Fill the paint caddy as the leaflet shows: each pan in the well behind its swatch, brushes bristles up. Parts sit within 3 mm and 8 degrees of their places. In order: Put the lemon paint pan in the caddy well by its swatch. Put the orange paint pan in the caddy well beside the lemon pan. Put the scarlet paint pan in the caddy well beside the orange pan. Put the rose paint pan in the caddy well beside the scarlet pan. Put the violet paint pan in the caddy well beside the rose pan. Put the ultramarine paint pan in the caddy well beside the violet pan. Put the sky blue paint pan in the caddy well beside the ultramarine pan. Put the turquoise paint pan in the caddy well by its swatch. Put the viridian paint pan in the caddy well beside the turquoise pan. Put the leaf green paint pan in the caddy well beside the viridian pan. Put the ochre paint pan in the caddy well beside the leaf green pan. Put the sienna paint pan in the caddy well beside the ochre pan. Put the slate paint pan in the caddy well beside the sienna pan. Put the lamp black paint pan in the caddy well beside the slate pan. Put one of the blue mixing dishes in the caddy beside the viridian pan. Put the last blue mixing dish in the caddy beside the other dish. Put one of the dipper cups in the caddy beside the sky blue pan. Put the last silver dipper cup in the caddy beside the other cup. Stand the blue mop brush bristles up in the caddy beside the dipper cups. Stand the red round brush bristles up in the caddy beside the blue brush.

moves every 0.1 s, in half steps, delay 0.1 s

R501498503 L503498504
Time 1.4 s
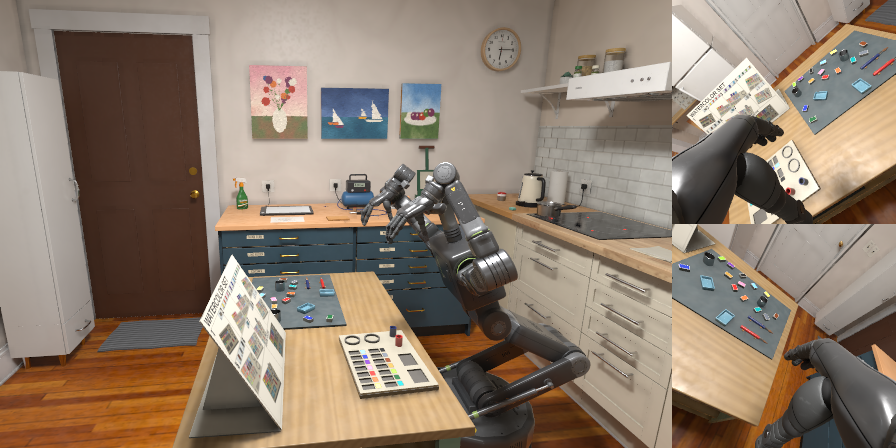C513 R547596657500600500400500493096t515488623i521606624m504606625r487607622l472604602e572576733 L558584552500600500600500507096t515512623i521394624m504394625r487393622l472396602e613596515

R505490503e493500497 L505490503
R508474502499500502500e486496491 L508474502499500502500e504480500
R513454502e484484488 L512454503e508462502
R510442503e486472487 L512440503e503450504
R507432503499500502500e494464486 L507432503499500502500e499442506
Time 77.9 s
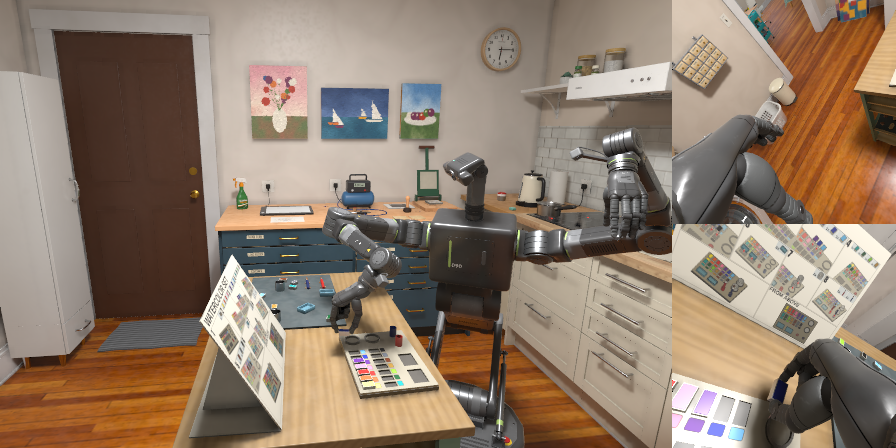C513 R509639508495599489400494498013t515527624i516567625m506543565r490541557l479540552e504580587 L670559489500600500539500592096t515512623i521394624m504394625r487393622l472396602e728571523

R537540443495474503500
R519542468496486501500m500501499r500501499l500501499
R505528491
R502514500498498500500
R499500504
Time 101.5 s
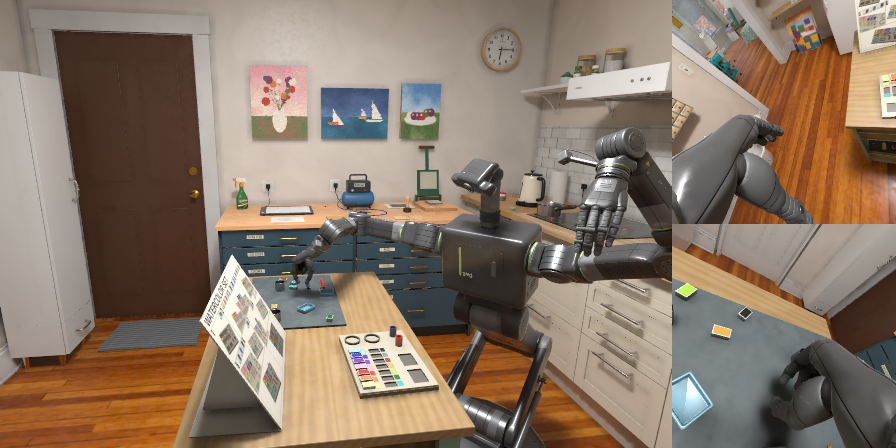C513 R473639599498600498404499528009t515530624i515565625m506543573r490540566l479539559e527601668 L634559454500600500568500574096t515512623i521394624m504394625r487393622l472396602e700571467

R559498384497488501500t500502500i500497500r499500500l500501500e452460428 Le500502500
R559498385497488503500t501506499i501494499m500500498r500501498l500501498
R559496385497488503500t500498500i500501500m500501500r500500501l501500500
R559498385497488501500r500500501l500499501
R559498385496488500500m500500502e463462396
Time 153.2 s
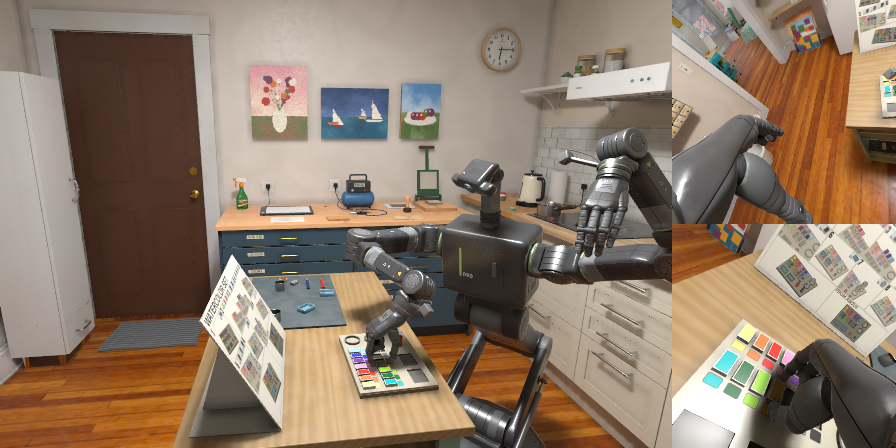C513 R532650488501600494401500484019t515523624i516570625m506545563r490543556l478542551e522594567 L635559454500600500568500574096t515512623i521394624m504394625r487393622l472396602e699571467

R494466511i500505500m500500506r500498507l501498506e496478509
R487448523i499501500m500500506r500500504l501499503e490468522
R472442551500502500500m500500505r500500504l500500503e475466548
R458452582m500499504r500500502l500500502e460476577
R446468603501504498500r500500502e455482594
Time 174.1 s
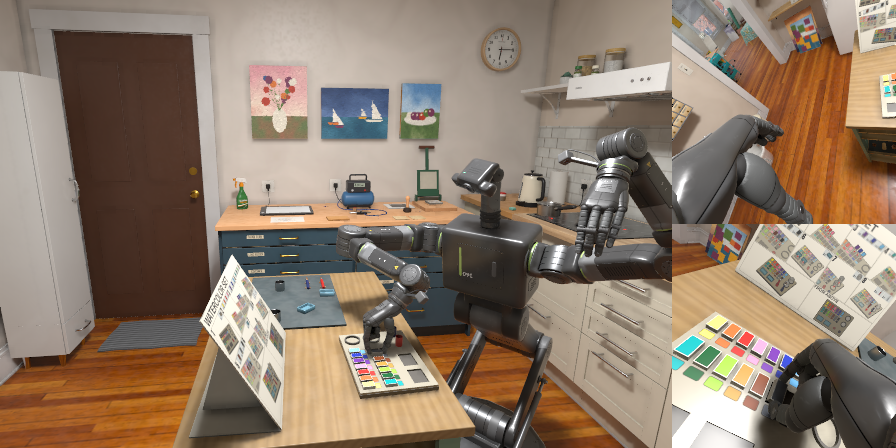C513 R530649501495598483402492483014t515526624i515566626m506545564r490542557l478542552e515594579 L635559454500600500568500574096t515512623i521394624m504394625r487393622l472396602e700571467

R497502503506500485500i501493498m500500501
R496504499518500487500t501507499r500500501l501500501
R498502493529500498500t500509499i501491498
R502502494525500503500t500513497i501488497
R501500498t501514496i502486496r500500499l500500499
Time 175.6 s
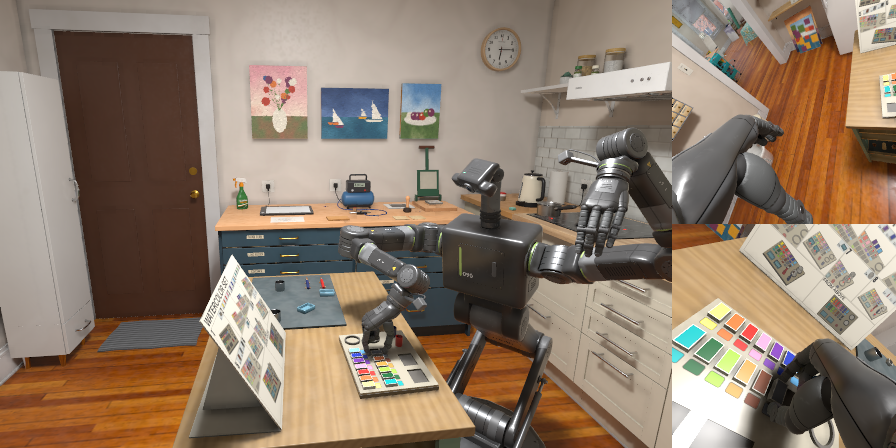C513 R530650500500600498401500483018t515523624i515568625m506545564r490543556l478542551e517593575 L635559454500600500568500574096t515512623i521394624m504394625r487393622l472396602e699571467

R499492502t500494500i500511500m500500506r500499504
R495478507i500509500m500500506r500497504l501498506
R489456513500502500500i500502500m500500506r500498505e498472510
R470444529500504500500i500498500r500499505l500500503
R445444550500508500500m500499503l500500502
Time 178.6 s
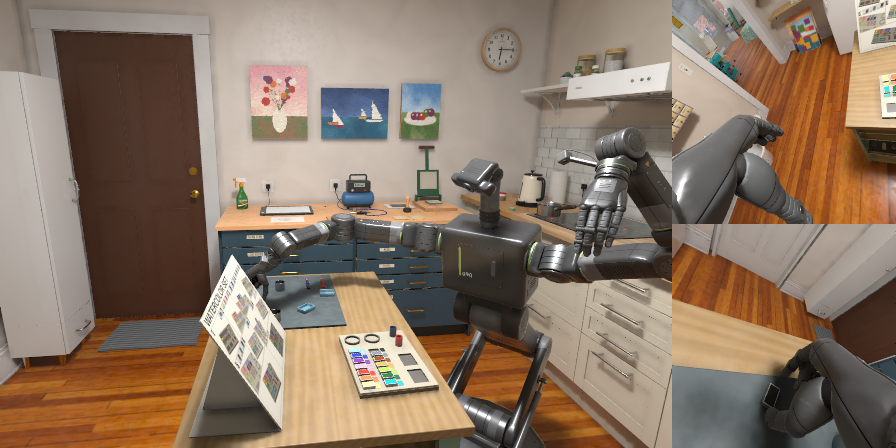C513 R431647584500600500405500532028t515517624i515577625m506544574r490540566l478540559e510595635 L634559454500600500568500574096t515512623i521394624m504394625r487393622l472396602e700571467

hold
hold
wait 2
R503498499
R503496497
hold
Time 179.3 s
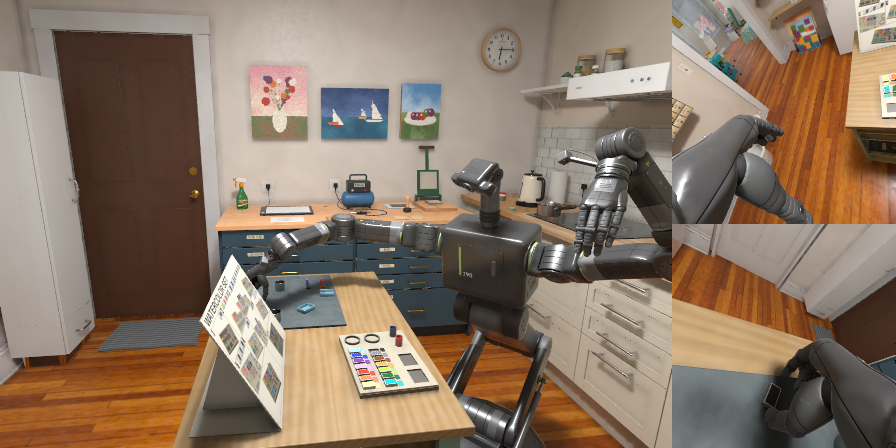C513 R431647584500600500405500532028t515517624i515577625m506544574r490540566l478540559e510596635 L634559454500600500568500574096t515512623i521394624m504394625r487393622l472396602e700571467

hold
hold
R503514503500502500500t500503500i500497500
R505530504t500508500i500492500
R505530504t500502500i500498500
R503514503t500506499i500494499m500500499r500500499l501500499
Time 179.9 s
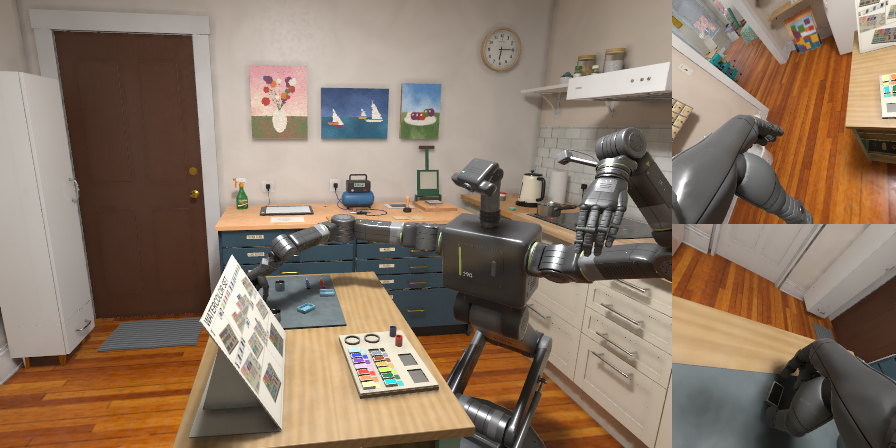C513 R432650584500600500406500533024t515520624i515574626m506544574r490540566l478540559e510597635 L634559454500600500568500574096t515512623i521394624m504394625r487393622l472396602e700571467

R503502503500502500500t500502500i500496500m500500501l501500500
Rt500503500
Rt500503500i500496500m500500501
Rt500504500
Rt500501500
R503492499t501506499i501492498m500500498r500500499l500500499
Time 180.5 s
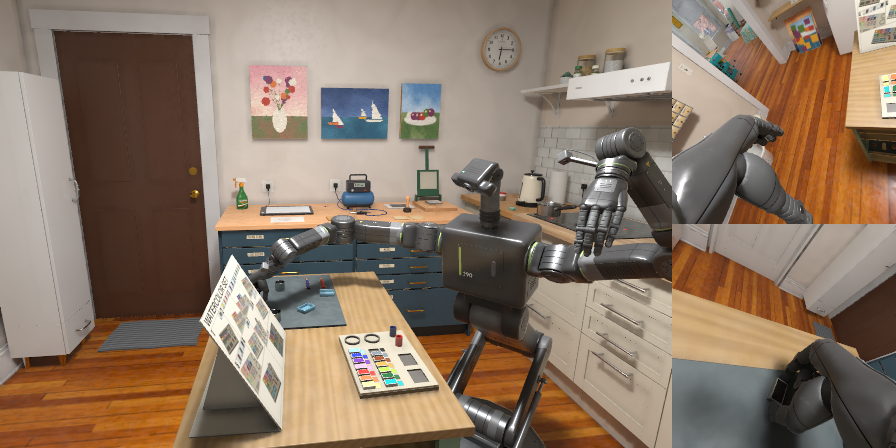C513 R432652585500600500406500534016t515525624i515568625m506544575r490540566l479540559e510597635 L634559454500600500568500574096t515512623i521394624m504394625r487393622l472396602e700571467

R509468493500498500500t501512497i502487496m500500497r500500497l500500497
R521444484499496502500t501513496i502486496m500500497
R548432465499492502500t501514497m500500497r500500497
R574438445497490501500m500500497r500500497l501500498e506478513
R594458427497486503500m500500497l501501498e502482505
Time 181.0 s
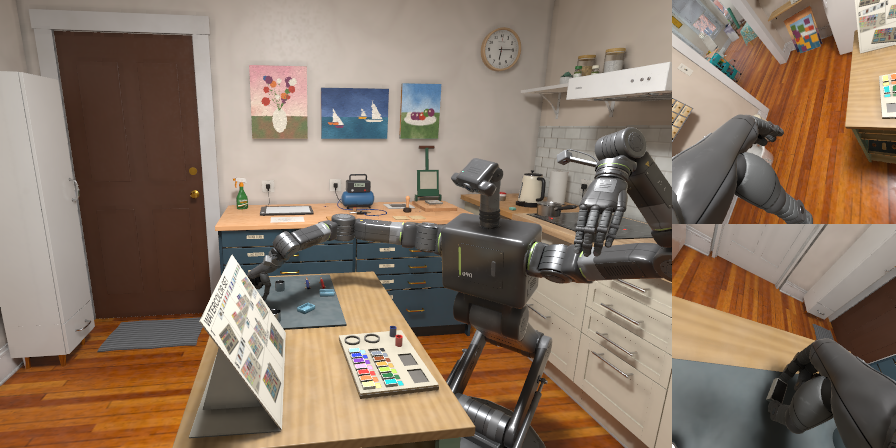C513 R436644582499600500405500532014t515526624i516566625m506544571r490540563l479540556e510595636 L634559454500600500568500574096t515512623i521394624m504394625r487393622l472396602e700571467

R601476421497484503500m500500497r500500497l500501498e501486498
R604492418495484502500m500500497r500500497l500500498
R603496420496484500500
R605500420496484500500m500500497r499501498l500500498
R603498420497484501500
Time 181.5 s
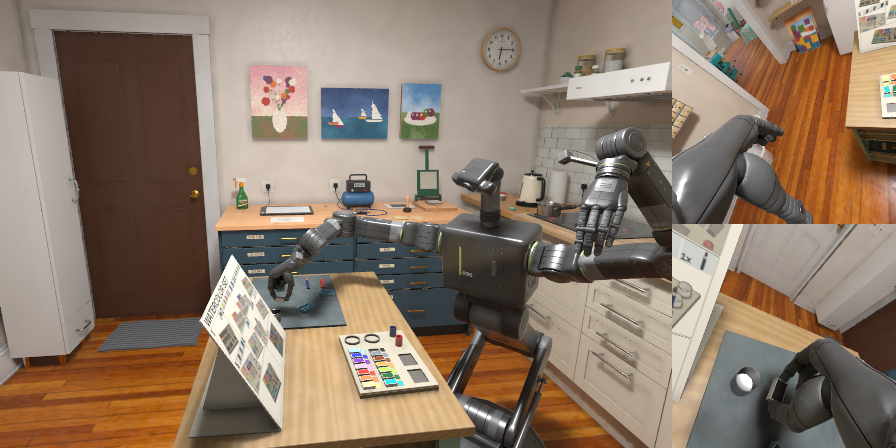C513 R458639563497600496402498520014t515526624i516566625m506544567r491540559l479540553e510593636 L634559454500600500568500574096t515512623i521394624m504394625r487393622l472396602e700571467

R603498420495484502500e491490456
R604498418495484502500m500501498r500501499l500501499e491486445
R603496420495484502500e492486443
R603496420496484500500e493490435
R603498420496484500500r500501499l500501499e495492423
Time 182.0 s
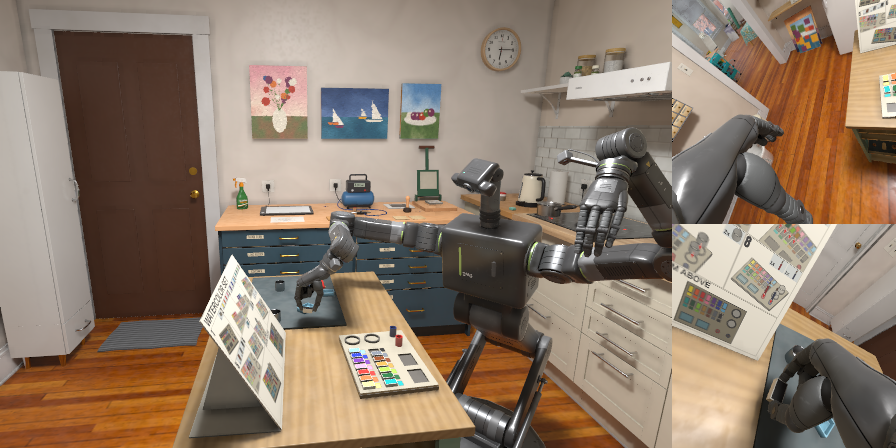C513 R482639544495600492400496508014t515526624i516566625m506545563r490541557l478541552e508591625 L634559454500600500568500574096t515512623i521394624m504394625r487393622l472396602e700571467

R603498421497484501500e497494418
R603498420497484503500e500492415
R603498421495484502500e506492410
R603498420495484502500e512490406
R602502423495484502500
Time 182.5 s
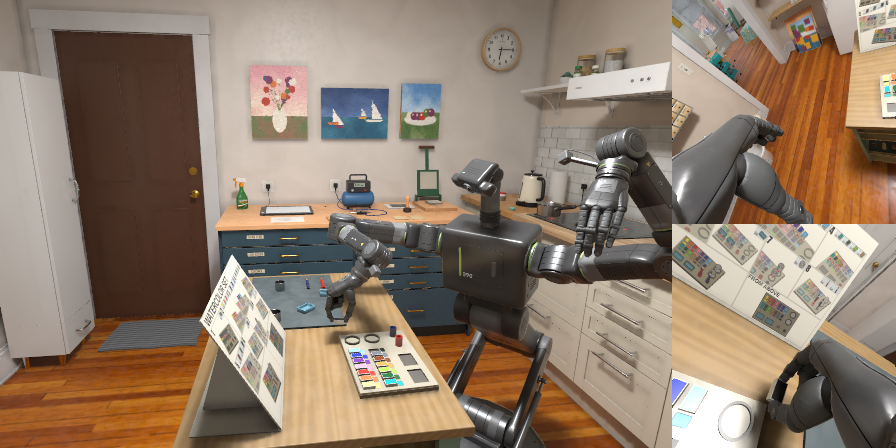C513 R507638524495599489400494495014t515526624i516566625m506545563r490542556l478542551e508589606 L634559454500600500568500574096t515512623i521394624m504394625r487393622l472396602e699571467

R597514426497484503500
R585530434497486501500
R558540454497490501500e517518438
R533542476
R510528495
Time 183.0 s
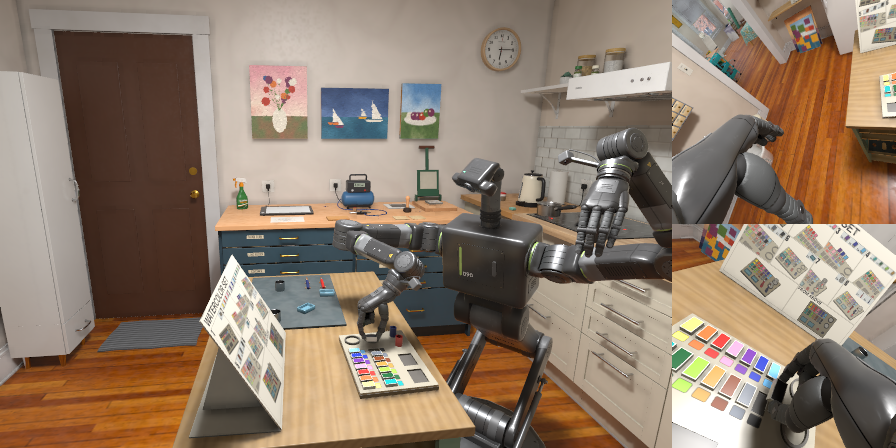C513 R528643508495599486402492483014t515526624i516566625m506545563r490542556l478542551e513591585 L635559454500600500568500574096t515512623i521394624m504394625r487393622l472396602e700571467

hold
R499500502
hold
hold
hold
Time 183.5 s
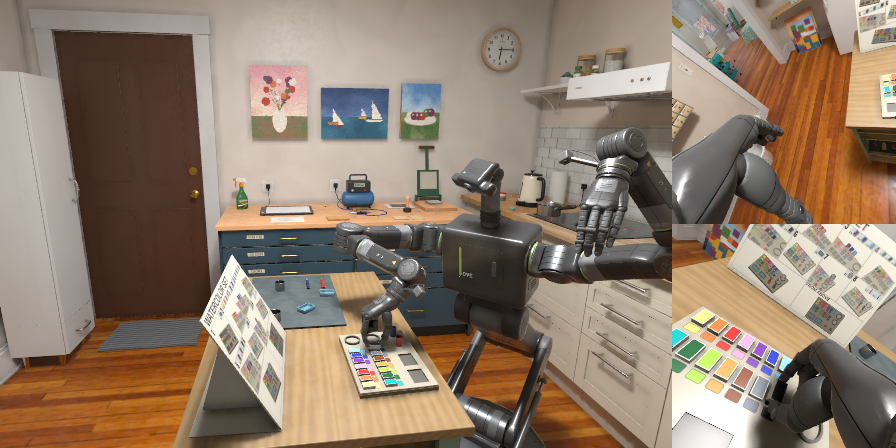C513 R529647507494599485402492483014t515526624i516566625m506545563r490542556l478542551e513593584 L635559454500600500568500574096t515512623i521394624m504394625r487393622l472396602e700571467

hold
R498498506
hold
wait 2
R499502504498500499500
R500506506496498500500
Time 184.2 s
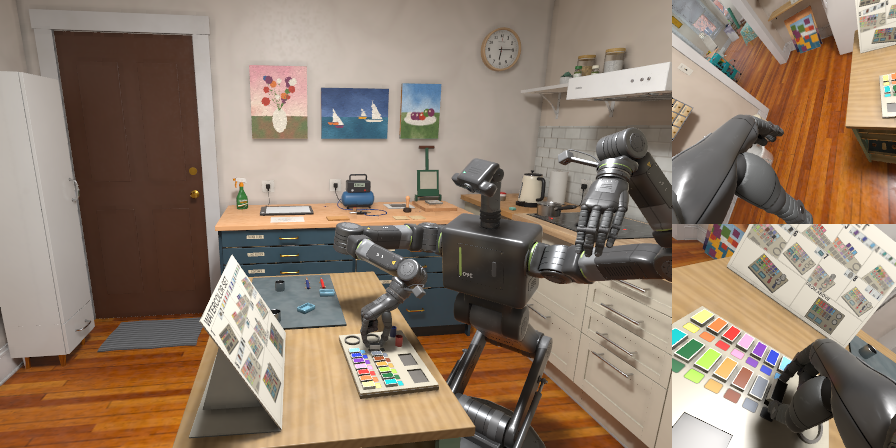C513 R529648507494599485402492483014t515526624i516566625m506545563r490542556l478542551e513593584 L635559454500600500568500574096t515512623i521394624m504394625r487393622l472396602e700571467

R500510506
R500508504
R500504504
R502502505501500498500
R500500506501500492500
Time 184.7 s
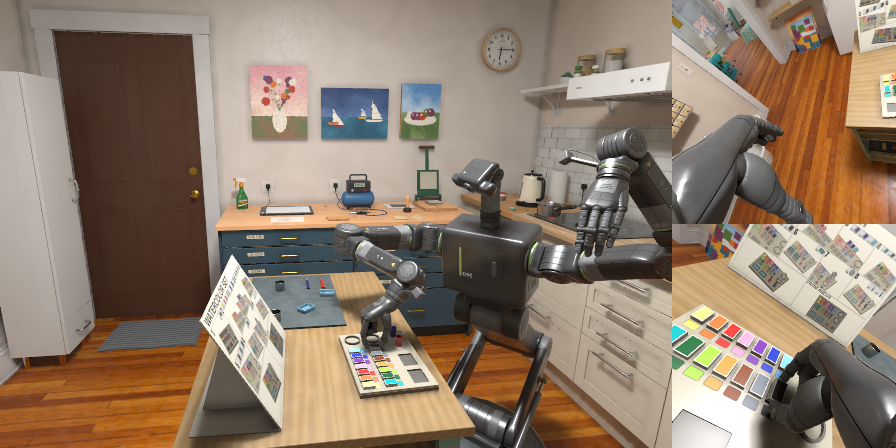C513 R529649507494598483402491482014t515526624i516566625m506545563r490542556l478542551e512594585 L635559454500600500568500574096t515512623i521394624m504394625r487393622l472396602e700571467

R497502503504500484500
R494502498517500489500t502514496i501488497r500501500
R498502493529500498500
R500500494525500503500
R501498498
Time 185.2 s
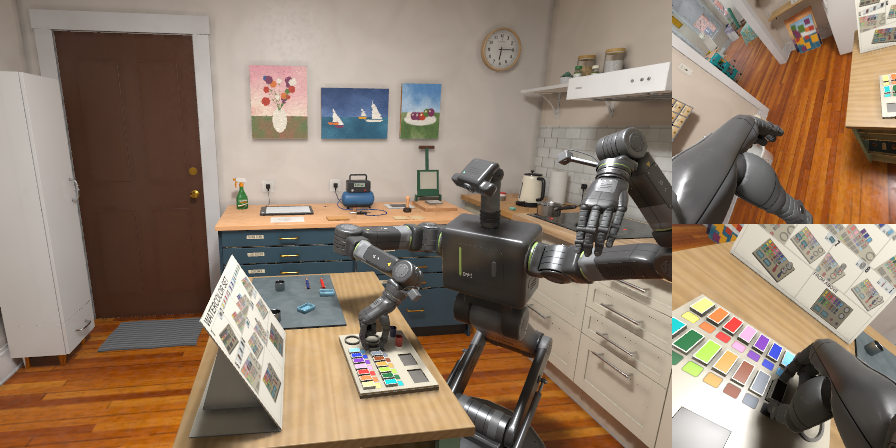C513 R529650507501600493402499482014t516527624i515566625m506545563r490543556l478542551e513594583 L635559454500600500568500574096t515512623i521394624m504394625r487393622l472396602e700571467

hold
hold
hold
Rt500507499i501493499
Rt499500500i500500501
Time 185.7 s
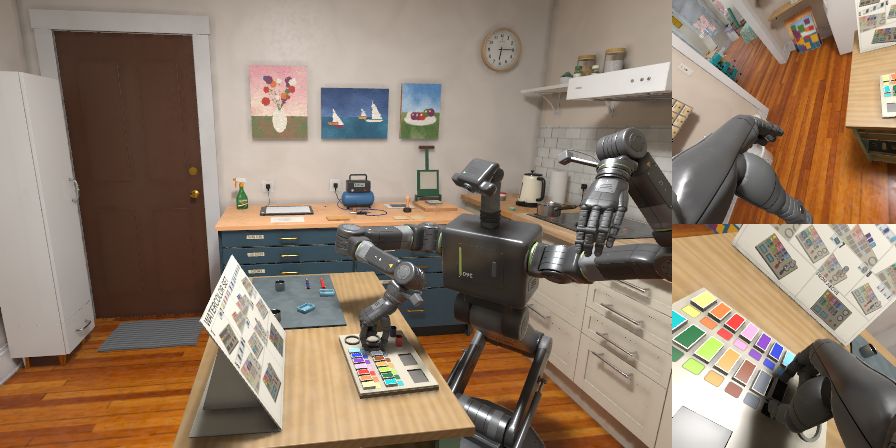C513 R529650507500600498402500482014t516527624i515567625m506545563r490543556l478542551e514593581 L635559454500600500568500574096t515512623i521394624m504394625r487393622l472396602e699571467

R499496502t500499500i500501500
Rt500499500i500502500
Rt500498500i500502499
Rt500498500i500503500
R501494503t500491500i500508500m500499504r500500503l500498503
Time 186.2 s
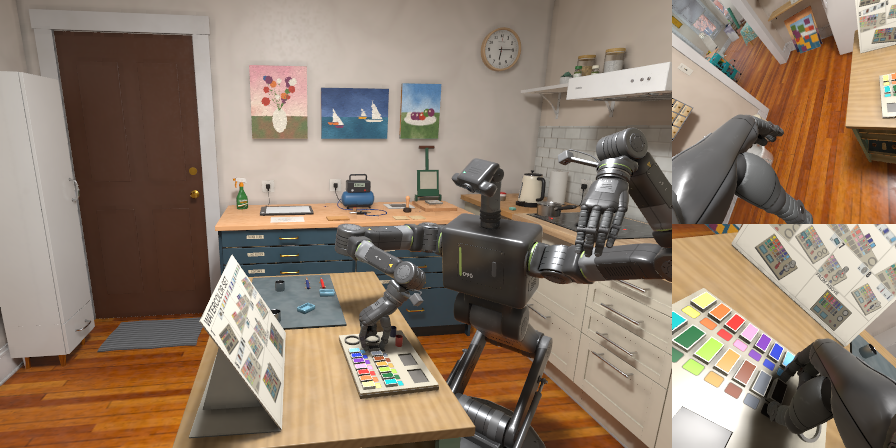C513 R529650507500600498402499482018t515524624i515569625m506545563r490543556l478542551e514593581 L635559454500600500568500574096t515512623i521394624m504394625r487393622l472396602e700571467

R500488504t500489500i500511500m500498507r500499504l500499503
R498466512500496500500t500491500m500498508r500496505l501498506e498476512
R492448527500490500500m500500506r500498505l501499504
R481442557500478500500m500501504r500500504l500500503
R471452587500466500500m500501503r500501503l500500502
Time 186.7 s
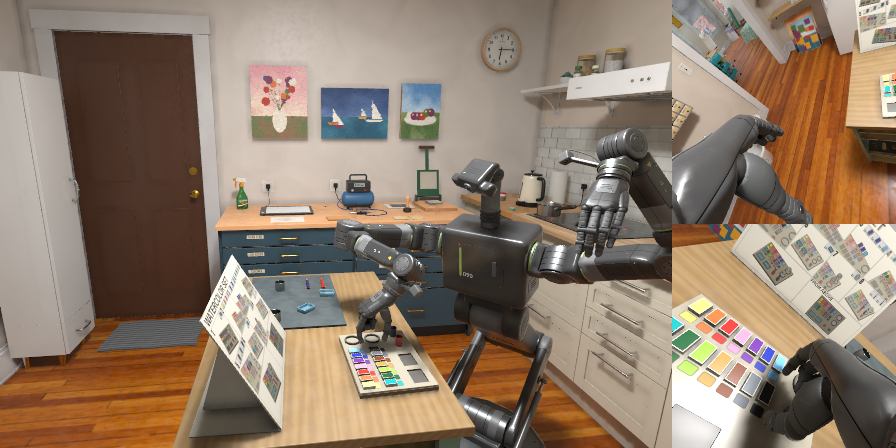C513 R528644510500600498402499478033t515513624i515580625m506543572r490540562l479540557e513590583 L635559454500600500568500574096t515512623i521394624m504394625r487393622l472396602e700571467

R465472604500460500500r500500502
R463486608500456500500r500500502
R464496606503456499500r500500502l500500501e493514660
R463498608502456501500e508514670
R465498609500456500500
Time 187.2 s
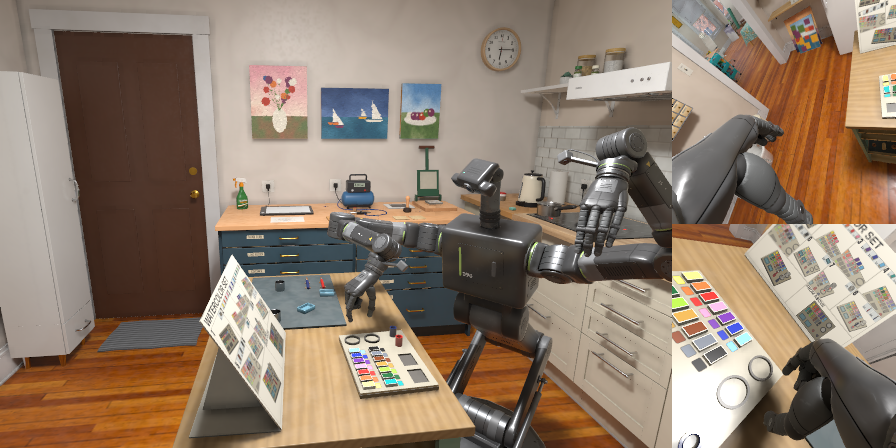C513 R520639533500600499415499447034t515513624i515581625m506544574r490541566l478540559e508589616 L634559454500600500568500574096t515512623i521394624m504394625r487393622l472396602e699571467

R465498609500458500500l501499501
R466498607501458498500
R463498608500456500500
R464498606500456500500
R464498606502456501500
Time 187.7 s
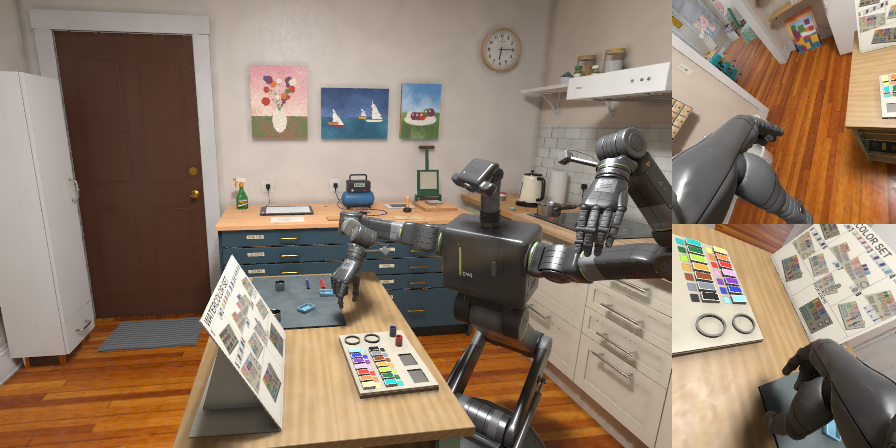C513 R511639559500600498439499421034t515513624i515581625m506544574r490541566l479539560e518596654 L634559454500600500568500574096t515512623i521394624m504394625r487393622l472396602e700571467

R466498607502456501500
R466500607500456500500
R466500607500456500500e568528562
R464498606500456500500e558528545
R464498606502454501500e548526536
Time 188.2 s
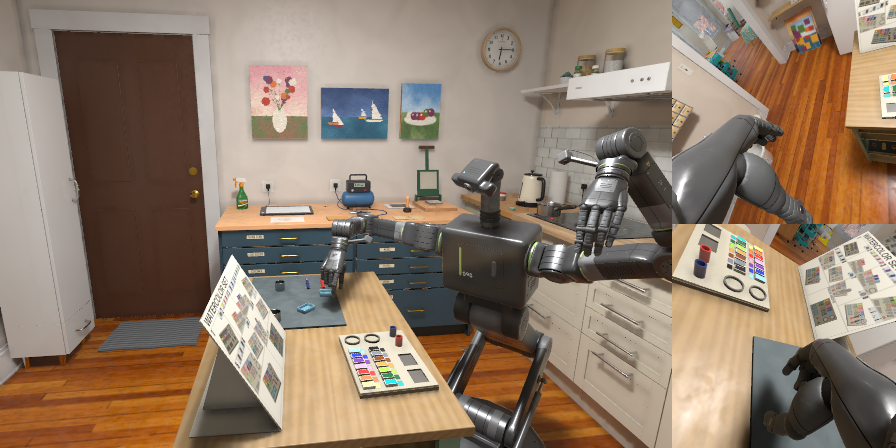C513 R503639584501600499469499405034t515513624i515581625m506544574r490541566l479539560e536603677 L634559454500600500568500574096t515512623i521394624m504394625r487393622l472396602e699571467

R465502604502454501500e536518524
R466514600502456501500e526514516
R469526593500460500500
R479538567502472501500
R488540536502484501500
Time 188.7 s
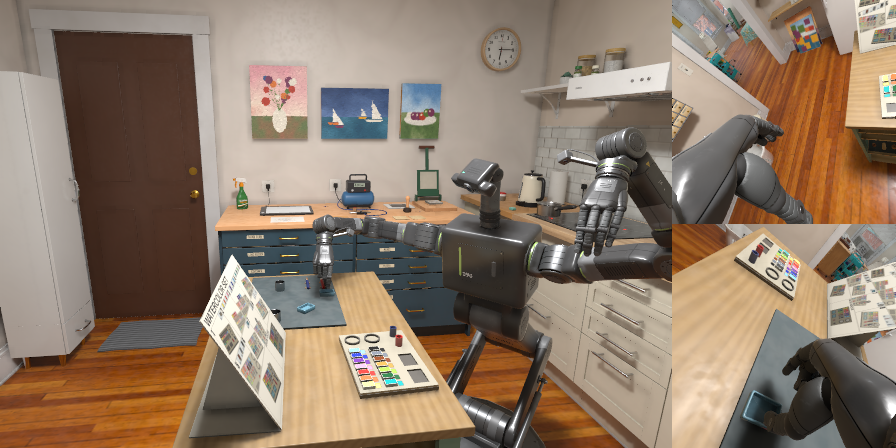C513 R495642607501600499503499400034t515513624i515581625m506544574r490541566l479539560e545608683 L634559454500600500568500574096t515512623i521394624m504394625r487393622l472396602e699571467

R496528511
R499512504
hold
hold
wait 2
R501498498
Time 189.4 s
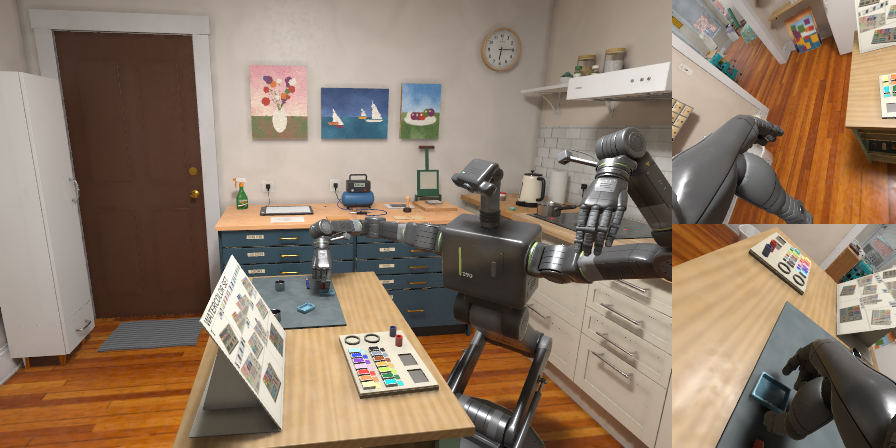C513 R493647610500600500507500400034t515513624i515581625m506544574r490541566l479539560e546608683 L634559454500600500568500574096t515512623i521394624m504394625r487393622l472396602e699571467

R501498496
R502498494
hold
R503498499
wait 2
R502516501500502500500t500506500i500494500
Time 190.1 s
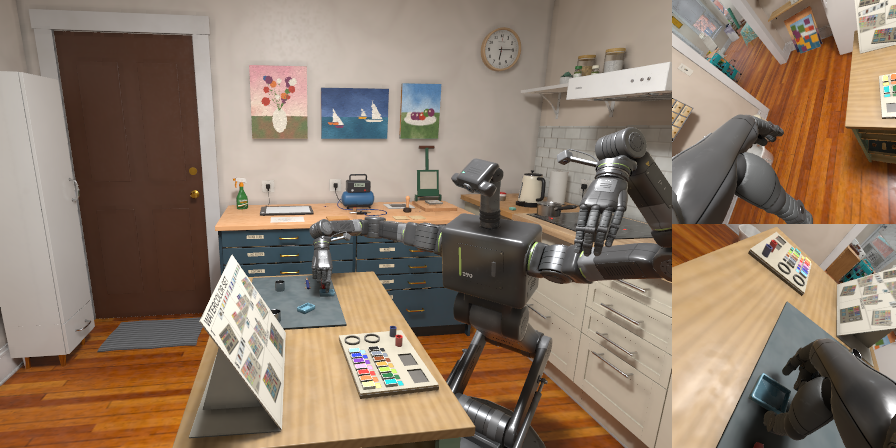C513 R494647610500600500507500400034t515513624i515581625m506544574r490541566l479539560e546608683 L634559454500600500568500574096t515512623i521394624m504394625r487393622l472396602e699571467

R502530501500504500500t500511500i500489500
R502530501500504500500t500504500i501496500r500500499
R502514501i500499500r500499500
Rt500503500i500496500
Rt500504500i500496500
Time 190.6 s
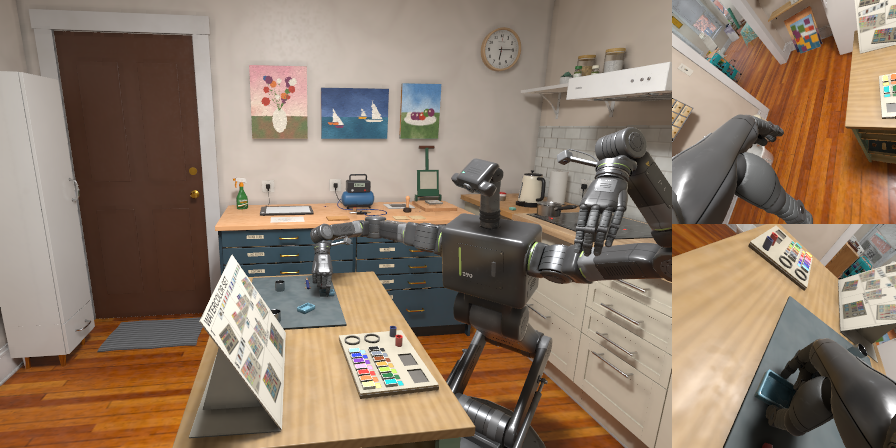C513 R494652610500600500505500400025t515519624i515574625m507544574r490540566l479539560e547608684 L634559454500600500568500574096t515512623i521394624m504394625r487393622l472396602e699571467

Ri500496500
hold
Rt500508498i501492498m500500498r500501498l500500498
R501494498t501513497i502487497m500500497r500500497l500500497
R504472491500504500500t501514497i502486497m500500497l501500497
R510446478500508500500t501514497i501486497m500500497r500500497l501501497
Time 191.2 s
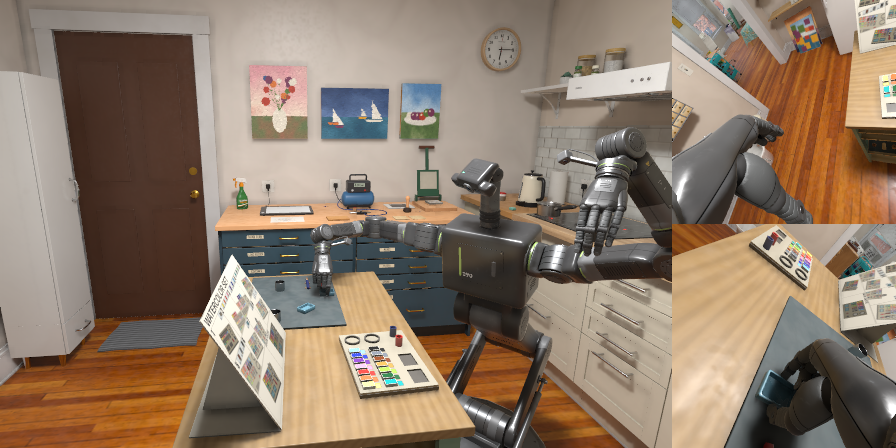C513 R494652610500600500505500400020t515522624i515570625m507544572r490540565l479539558e547608684 L634559454500600500568500574096t515512623i521394624m504394625r487393622l472396602e699571467

R524434447500516500500i501486497m500500497r500500497e491500496
R538440418498524499500m500500497l500500498e481498488
R548458396497532501500m500500497r500500497l500500498e474492484
R552476387497536501500e465484478
R555490384496536499500m500500497r500500497l500501498e456480470
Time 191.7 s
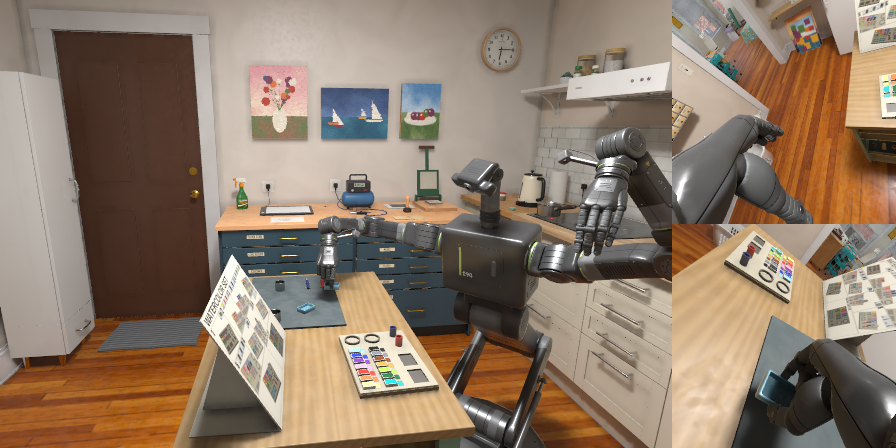C513 R500640597500600499491499400020t515522624i515570625m507544568r491540561l479539554e544607682 L634559454500600500568500574096t515512623i521394624m504394625r487393622l472396602e699571467

R553496383494536498500e444478457
R555498384496536499500m500500497r499501498l500501498
R552498385496538500500
R555498384496538500500
R554498386496538499500m500501499r500501499l500501499
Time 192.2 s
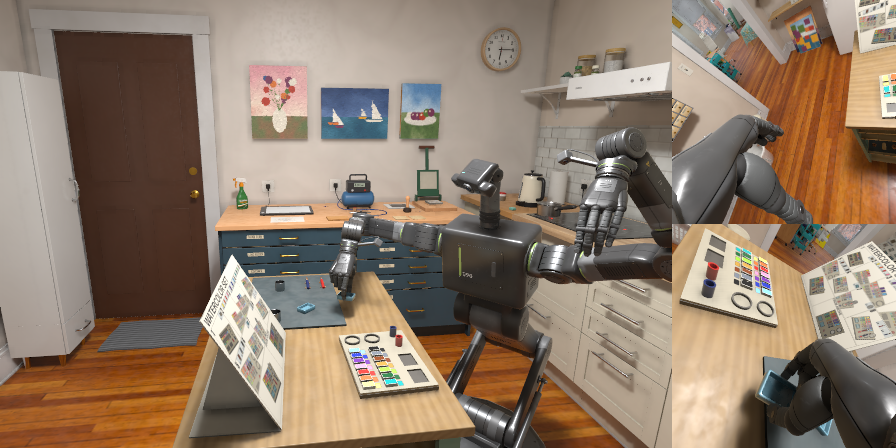C513 R512639569500600497462497408020t515522624i515570625m507544564r490540557l479541552e529601670 L634559454500600500568500574096t515512623i521394624m504394625r487393622l472396602e699571467

R555496384496538499500e413460358
R553496383496538500500
R553496383496538500500r500502499
R553498383496538500500
R555498384496538499500e476472311
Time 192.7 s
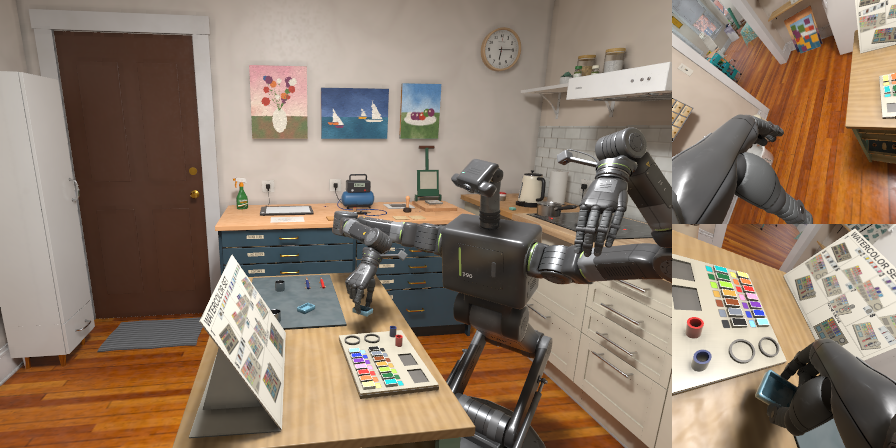C513 R526639539499600494434495425020t515522624i515570625m507545563r490542556l478542551e509591628 L634559454500600500568500574096t515512623i521394624m504394625r487393622l472396602e699571467

R554498386496536500500e498474315
R554496386496536500500e518478318
R554498386496536500500e534488327
R556498387496536499500e550492335
R556498387496536499500e564498344
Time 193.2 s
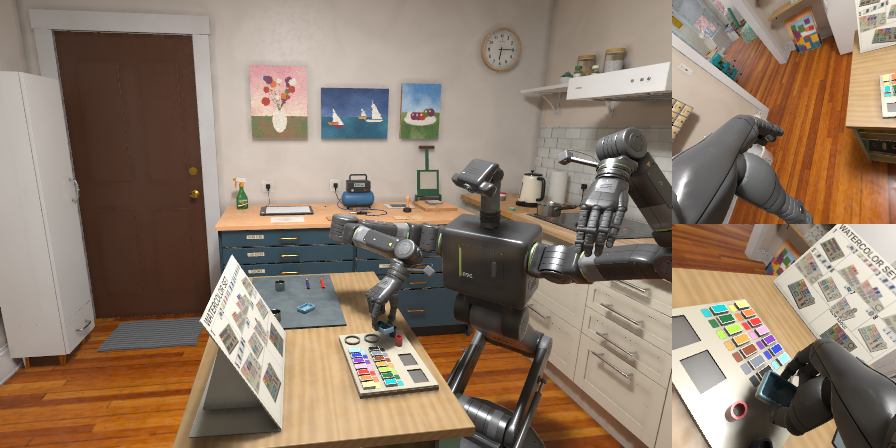C513 R537639513497600492416494446020t515522624i515570625m507545563r490543556l478542551e510587594 L635559454500600500568500574096t515512623i521394624m504394625r487393622l472396602e699571467

R554498386496538500500e575502353
R554500386496536500500e585506366
R551512393496534500500e591514380
R545524406496530500500
R531538435497522501500
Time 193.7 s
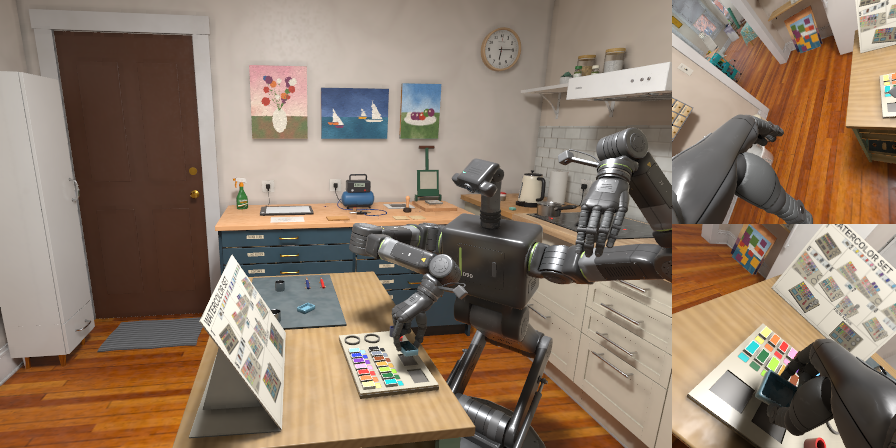C513 R550639486496600491404493473020t515522624i515570625m507545563r490543556l478542551e528588560 L635559454500600500568500574096t515512623i521394624m504394625r487393622l472396602e699571467

R515542465497512501500
R504530491
hold
R499498502
hold
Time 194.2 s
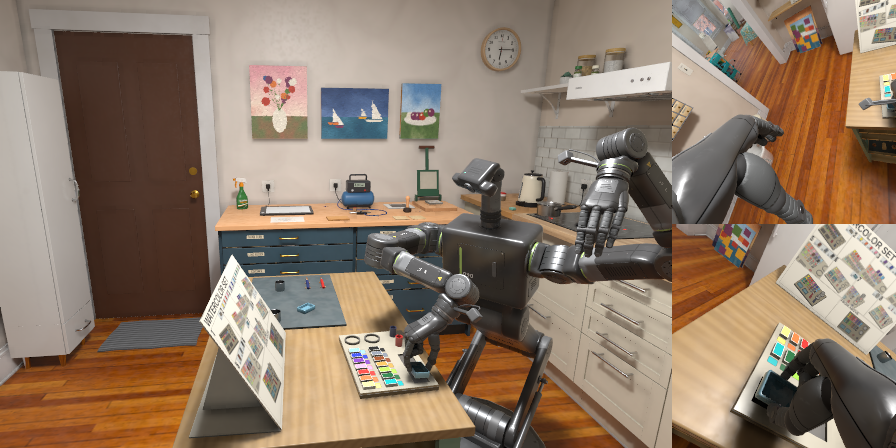C513 R554647477494599491402493483020t515522624i515570625m507545563r490543556l478542551e537593551 L634559454500600500568500574096t515512623i521394624m504394625r487393622l472396602e699571467

hold
R499504504498500499500
R499508504499502497500
R498510506
R499508504
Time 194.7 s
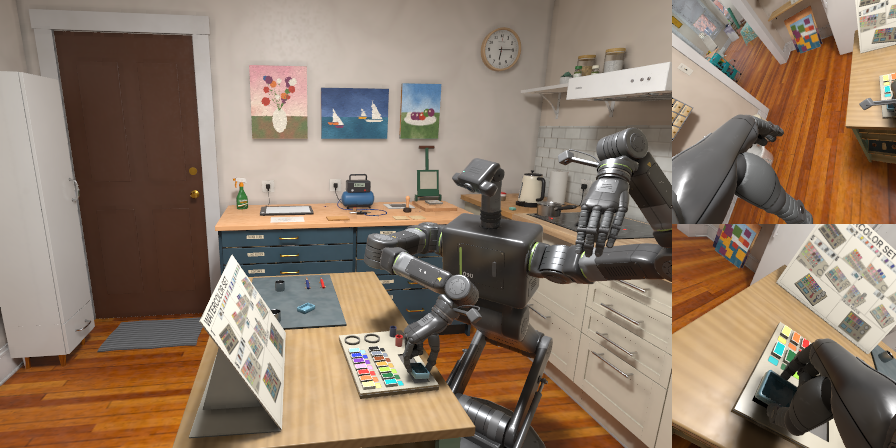C513 R554648477495599490402493483020t515522624i515570625m507545563r490543556l478542551e537594551 L635559454500600500568500574096t515512623i521394624m504394625r487393622l472396602e699571467

R503504508
R505502510
R503500510501500492500
R499502504503500486500
R498504499511500489500
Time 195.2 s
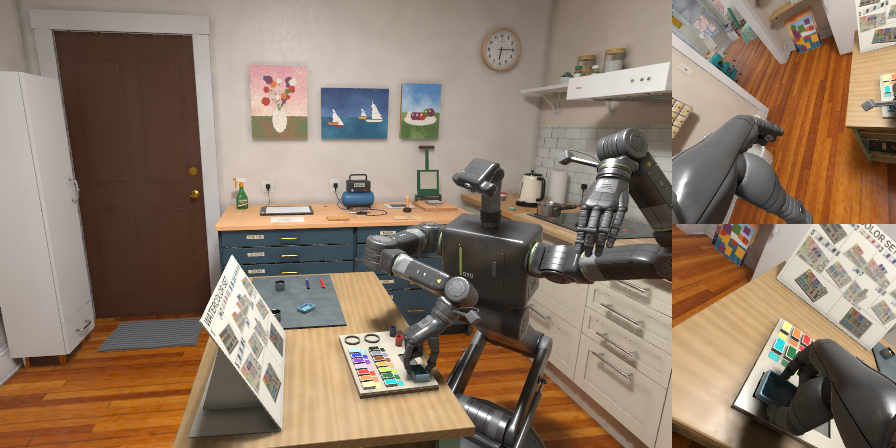C513 R555650478496599490401495484020t516523624i515571625m507545563r490543556l478542551e536595551 L635559454500600500568500574096t515512623i521394624m504394625r487393622l472396602e699571467

R499504497517500496500
R501502498515500501500
hold
R501500503
hold
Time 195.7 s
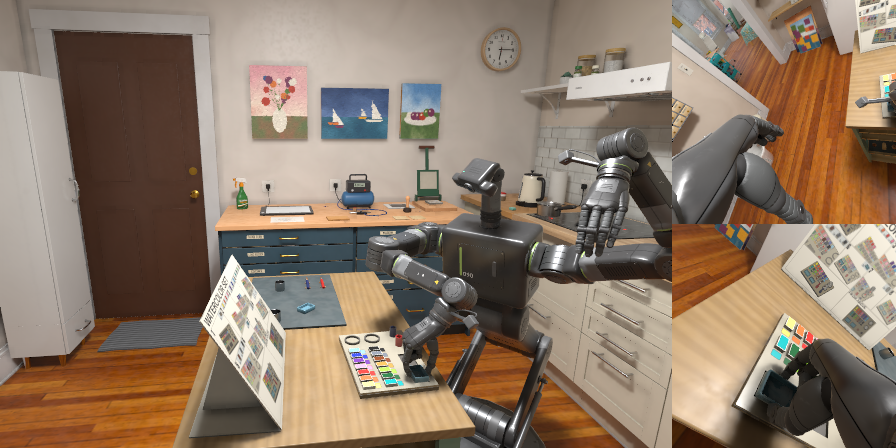C513 R554650477500600499401500484020t515523624i515570625m507545563r490543556l478542551e538596550 L635559454500600500568500574096t515512623i521394624m504394625r487393622l472396602e700571467

Rt500512498i502487497
Rt500506499i501493499
Rt500501500i499500500
R501498503t500499500i500501500
Rt500499500i500502500
R499498504t500498500i500502500
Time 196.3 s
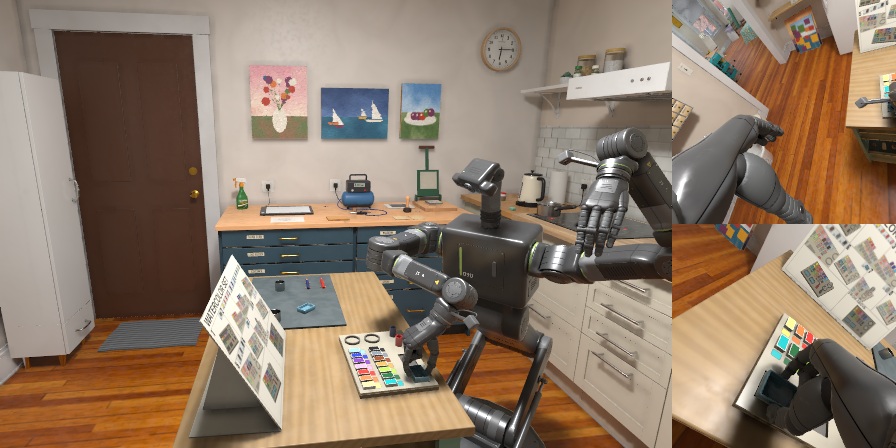C513 R554650477500600499401500484022t515521624i514572625m507545563r490543556l478542551e538596550 L635559454500600500568500574096t515512623i521394624m504394625r487393622l472396602e699571467

Rt500497500i500502500
R499496504t500492500i500509500m500499504r500499504l500499503
R501492503t500493500i501510500m500498507
R497476507i501509500m500499509r500498507l501498506e499482502
R490454515500502500500i500502500l500499504e493470508
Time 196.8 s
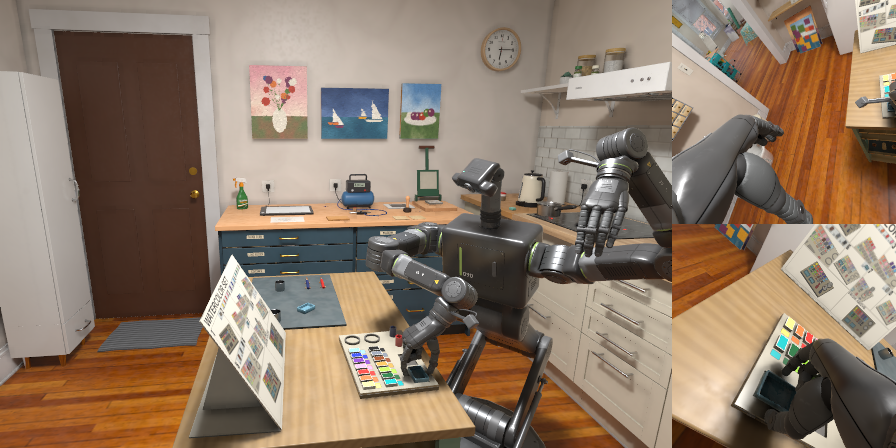C513 R554650477500600499401500484033t515514624i515581625m507543568r490542559l478541553e538595550 L635559454500600500568500574096t515512623i521394624m504394625r487393622l472396602e699571467

R471440538500508500500i500499500m500501504r500500504l500500503e478450524
R449444566500516500500i500498500r500500502l500500502e458442548
R427460590500522500500m500500502r500500502e446432569
R420478602501524498500i500499500e445440577
R417490605503526499500r500499502l500500501e447452583
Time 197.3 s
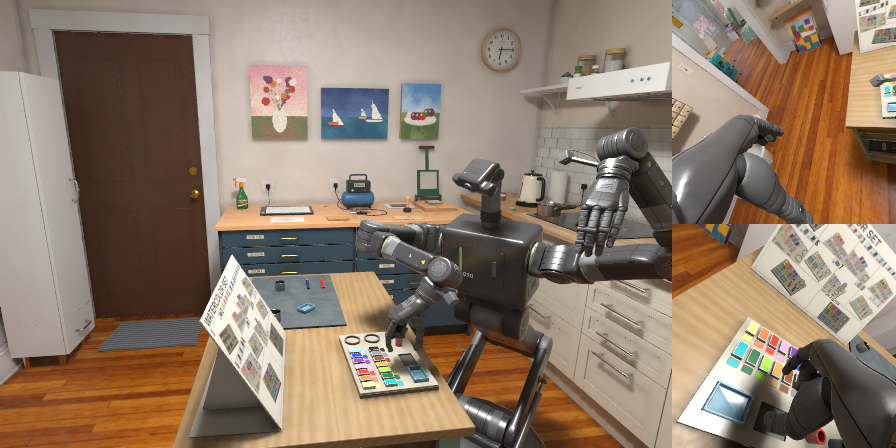C513 R544639490500600499400500494035t515513624i515581625m507544574r490541565l478540558e531584558 L635559454500600500568500574096t515512623i521394624m504394625r487393622l472396602e699571467

R419496606503526499500e453458585
R417498605502526501500e458460589
R419500606500526500500l501499501e459474591
R418498603500526500500
R417498605502526501500
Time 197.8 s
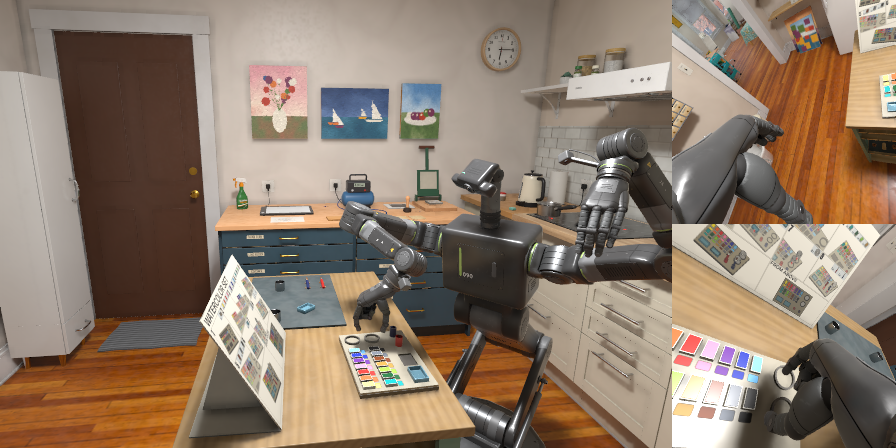C513 R525639514500600499401501515034t515513624i515581625m507543574r490540566l479539559e519574579 L635559454500600500568500574096t515512623i521394624m504394625r487393622l472396602e699571467

R420498604502524501500
R420498604502526501500e474508597
R420498604502526501500e479506599
R420498604500526500500e486508598
R420500604500524500500e489518596
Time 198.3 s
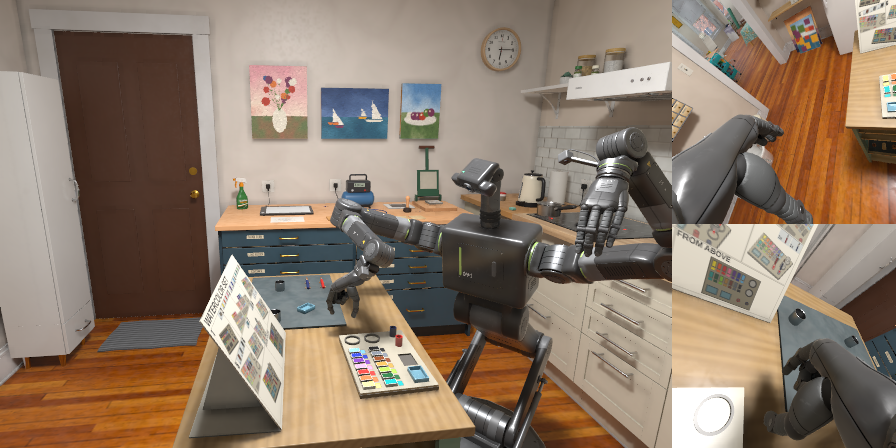C513 R506639538500600499406500535034t515513624i515581625m507543574r490540566l479539560e511576603 L635559454500600500568500574096t515512623i521394624m504394625r487393622l472396602e700571467

R420500602500524500500e495520592
R418498603502526501500e499520592
R420500604502526501500e505518583
R420504602502526501500
R425516596500524500500
